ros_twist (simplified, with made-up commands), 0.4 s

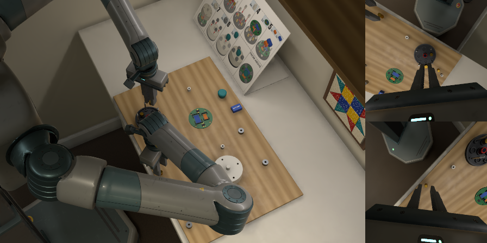R 381 -210 57, 0 0 -100, 92 40 0, 29. L 496 0 96, 0 0 -100, -44 90 0, 12. Base. Camera 34 -846 1534, 30 42 -86, 79 -61 -2

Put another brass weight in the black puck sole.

right_twist: {linear: {x: -0.002, y: 0.000, z: -0.052}, angular: {x: 0.00, y: 0.00, z: 0.00}}
right_gripper: {position: 0.029}
left_twist: {linear: {x: 0.002, y: -0.001, z: -0.080}, angular: {x: 0.00, y: 0.00, z: 0.00}}
left_gripper: {position: 0.010}
cmd_vel: {linear: {x: 0.000, y: 0.000}, angular: {z: 0.000}}
